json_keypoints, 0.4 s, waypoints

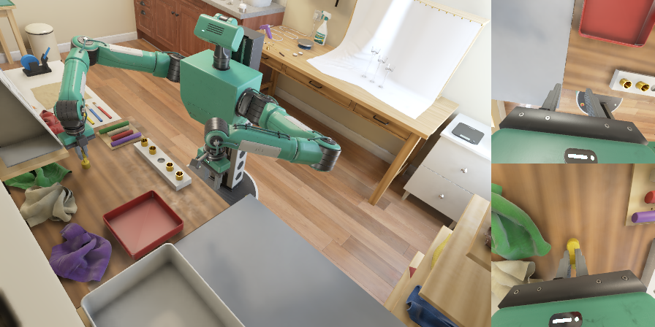R 654 -185 866, -1 0 -100, -100 9 1, 10. L 503 333 973, 1 0 -100, -17 -99 0, 48. Base. Camera 1085 754 1727, -66 -34 -67, -57 81 14
{"right": {"points": [655.5, -184.3, 985.6, 668.6, -186.1, 865.4, 639.0, -183.5, 865.8]}, "left": {"points": [502.0, 332.9, 1092.5, 496.9, 299.0, 972.6, 508.4, 366.1, 972.5]}, "base": [0.0, 0.0, 0.000]}

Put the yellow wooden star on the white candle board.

{"right": {"points": [654.2, -182.3, 1025.3, 665.8, -184.0, 905.1, 639.2, -181.7, 905.5]}, "left": {"points": [501.9, 332.7, 1092.6, 496.8, 298.9, 972.7, 508.3, 366.0, 972.6]}}
